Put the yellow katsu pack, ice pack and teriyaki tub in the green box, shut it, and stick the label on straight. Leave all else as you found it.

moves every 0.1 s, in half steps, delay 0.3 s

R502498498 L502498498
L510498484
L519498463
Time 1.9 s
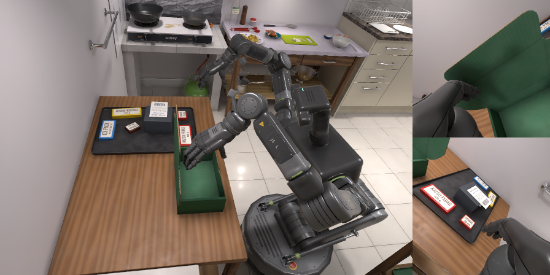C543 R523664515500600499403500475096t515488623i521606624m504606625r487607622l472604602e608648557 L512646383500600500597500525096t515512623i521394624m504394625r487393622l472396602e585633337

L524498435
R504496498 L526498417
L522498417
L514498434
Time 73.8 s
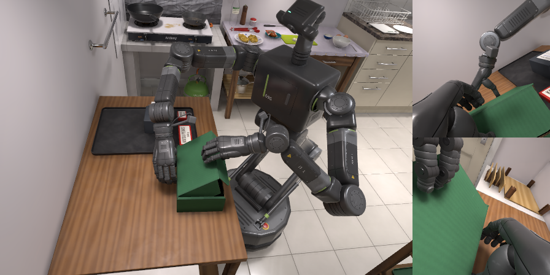C543 R487686400520598500500500400061t514509625i521585625m504584625r487585621l472587609e485624500 L522663402465591520594535507048t516483624i521421625m504419625r488417622l472416609e624667367

Ri500499500 L504526502497498505500t499508500i500497500
Rt503500500 L519524503495500518500
L525522504494500524500t499497500i500501500
Rt504500500 L523520503496500520500t499494501i500501500
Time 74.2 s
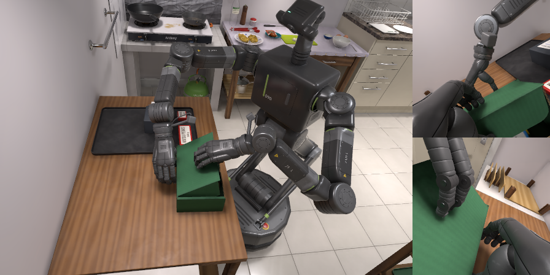C543 R487687400521598500499500400061t514509625i521585625m504584625r487585621l472587609e485624500 L517668402474595518596525508056t515490624i521419626m504418625r488417622l472416609e617666368

Ri501499500 L519516503496498512500t499493501
L510510503t500494501i500502500m500501500r500502500l500501500
L504504502499500502500t500491500i500504500m500504500r500506500l500505500
hold
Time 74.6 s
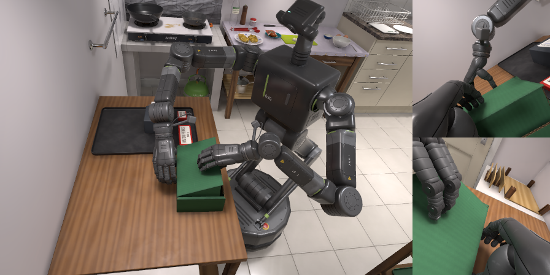C543 R487687400520598500500500400061t514509625i521585625m504584625r487585621l472587609e485624500 L520674402463592515593536507063t515496624i521418625m504418625r488417622l472416609e626672369

Rt503500499 Lr500501500
Lm500504499r500501499
hold
Rt503500500 L502498501500500491500t500496500m500502500r500501500
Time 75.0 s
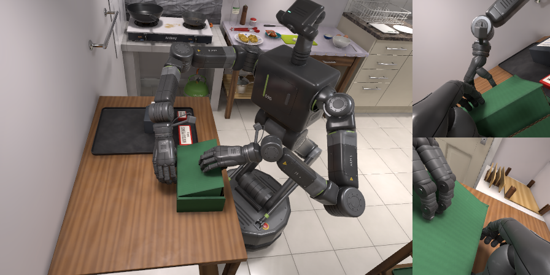C543 R487687400520598500500500400061t515509625i521585625m504584625r487585621l472587609e485624500 L521675402461591514592539507060t515494625i521421625m504417625r488419622l472420609e629673370

L504496502502498479500t500501500i500501500m500500501r500500501
Rt503500501i499500500 L505496503503498468500i500499500m500499500r500499501l500499500
L510500503504500463500t500502500i500498500m500499500r500498500l500498500
R495492502 L512506502503500470500t500503500i500497500m500498500r500498500l500497500
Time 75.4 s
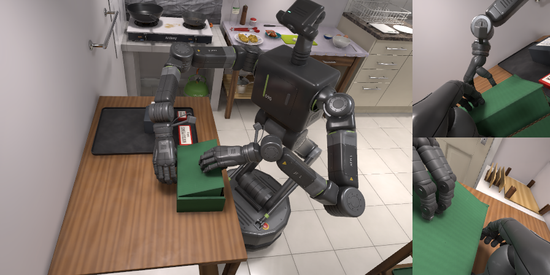C543 R487687400520598500500500400061t515509624i521584625m504584625r487585621l472587609e485624500 L521675402463592514593536507060t515493625i521421625m504416625r488419622l472421609e628672369

R486486501 L512512502502500479500t500504500i500496500m500498500r500498500l500496500
R478474507t501501500 L512518502500500487500t500505500i500489500m500495500r500491500l501493500
R479462518t498500500 L512518504t500503500m499495500r500490499l501492499
R482452529 L508518502t500501500r500493499
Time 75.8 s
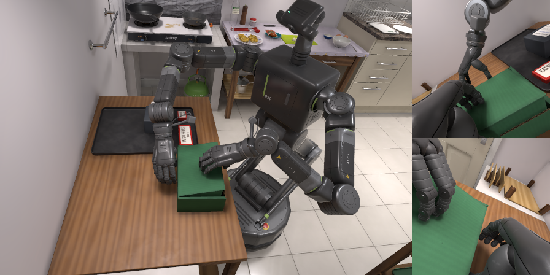C543 R487686400521598500500500400061t517509624i521584625m504584625r488585621l472587609e485624500 L523676402483597516598516508065t515496625i521419625m505412626r488415622l472418609e621667367

R489446537t498500500 L505518503t500499500m499498500r500499500l500495498
R492444541 L502518501r500502500
R494444542t499500500e496466538 L502516501
R496446538 L500510500m500501500l500500501
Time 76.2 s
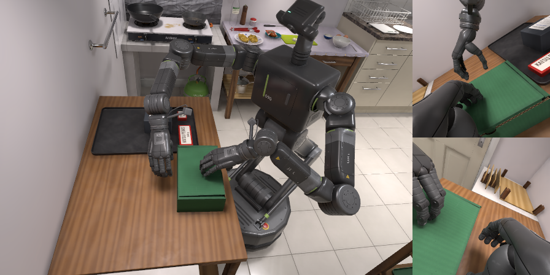C543 R483679404520598500499500400061t516509624i521584625m504584625r487585621l472587609e484622503 L525679403487598516599512508077t515499625i521409625m504406625r488406621l473410609e621667367

R497454535
R497462528 L500504500m500502501l500500501
R498472521 L500494500
R497480514 L502490501m499503501
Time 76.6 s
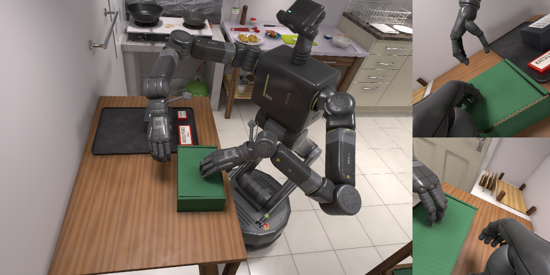C543 R482669411520598500499500400061t515509624i521584625m504584625r487585621l472587609e483616511 L525681403486598515599513508076t515498625i521408625m504406624r488408621l472406608e622668368

R501490507 Lm499503501
hold
L501494503
Lm501499500
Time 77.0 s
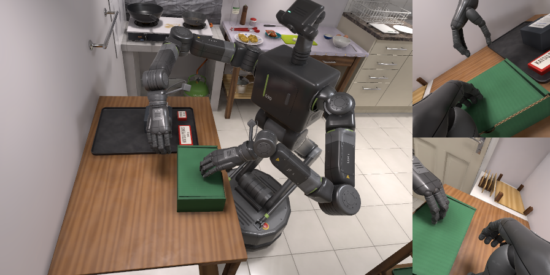C543 R481664415521598500499500400061t515509624i521584625m504584625r487585621l472587609e483614516 L525680403487598516599512508075t515498625i521408625m504408625r488408621l472407607e622668368

hold
hold
R502498501i500501500
Rt500495501i499507501m500490498r500493499l501499500
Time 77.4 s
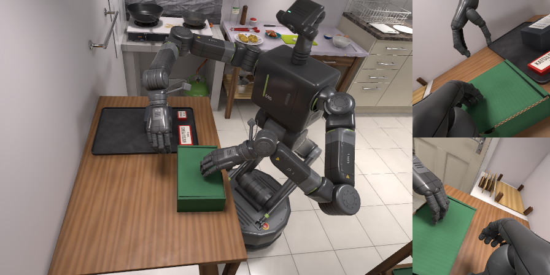C543 R481664415521598500500500400061t515509624i521584625m504584625r487585621l472587609e483614516 L525680403487598516599512508075t515498625i521408625m504409626r488408621l472407607e621668368

Rt500488500i497514500m500471482r501473489l503483500
Rt500483499i495517498m501464463r502457465l506459487
Rt500485498i496513498m502473459r502466451l506455463
Rm501489473r501485461l503474454
Rm501497489r501498481l501494469
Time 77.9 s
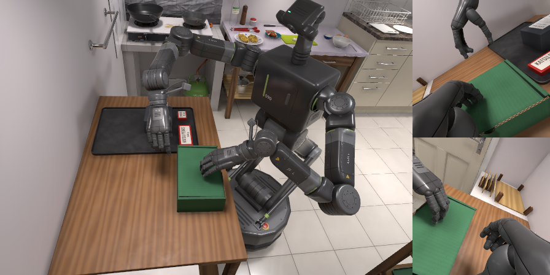C543 R481664415521598500499500400064t515500625i518596626m504562613r488565614l474575609e483614516 L525680403487598516599512508075t515498625i521408625m504408626r488408621l472407607e621668368

Rm501499494l500502487
Rm500500496r500500498
Rm500500497
Rl500500499
